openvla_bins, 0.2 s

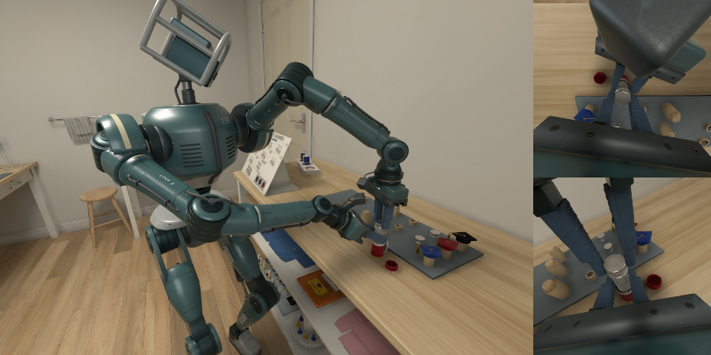R 328 170 700, 90 40 20, 4 36 -93, 24. L 328 126 684, 4 94 35, -17 -33 93, 26. Base. Camera 484, -5 -94 -34

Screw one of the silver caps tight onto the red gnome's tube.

128 128 128 128 128 128 38 128 128 128 128 128 128 38 128 128 128
